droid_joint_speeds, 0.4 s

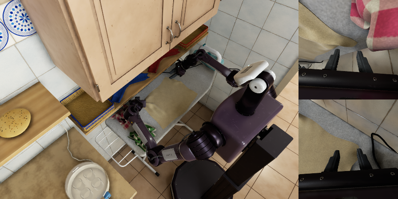R joints 45 28 -25 56 -64 -20 28, 683 -197 937, 42 50 -76, 76 -65 0, 40. L joints 28 22 -14 79 -59 -39 36, 643 149 934, 51 -41 -76, 63 78 0, 40. Torso joints 813. Base. Camera -73 606 2140, 46 -36 -81, -63 -78 -2

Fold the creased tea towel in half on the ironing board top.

[0.25, -0.14, -0.17, -0.60, -0.05, 0.28, -0.53, 0.63, 0.04, -0.04, -0.08, -0.21, 0.13, 0.17, -0.24, 0.63, 0.000, 0.000, 0.000, 0.000]
